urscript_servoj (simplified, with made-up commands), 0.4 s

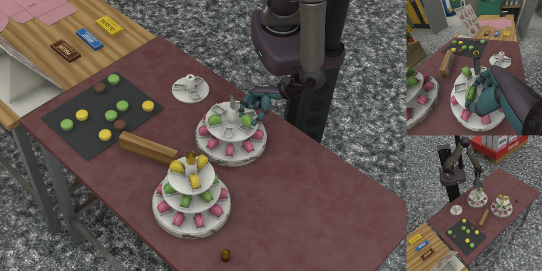R joints -84 37 4 123 114 -61 33, 258 316 147, 53 35 -77, 56 -83 0, 23, tips 15 20 124, 15 71 125, 6 45 63, -10 43 56, -22 42 51. Torso joints 752. Base. Camera 664 1454 1439, -15 -64 -75, -98 22 1
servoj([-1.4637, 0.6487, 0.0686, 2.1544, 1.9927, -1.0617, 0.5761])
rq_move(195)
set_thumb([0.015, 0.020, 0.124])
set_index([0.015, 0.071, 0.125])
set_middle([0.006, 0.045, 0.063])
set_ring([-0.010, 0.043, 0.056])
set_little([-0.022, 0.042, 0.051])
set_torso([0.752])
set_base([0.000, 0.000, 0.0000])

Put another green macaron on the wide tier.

servoj([-1.4612, 0.6593, 0.0678, 2.1514, 1.9870, -1.0555, 0.5808])
rq_move(236)
set_thumb([0.016, 0.033, 0.122])
set_index([0.017, 0.060, 0.123])
set_middle([0.006, 0.044, 0.063])
set_little([-0.021, 0.042, 0.050])
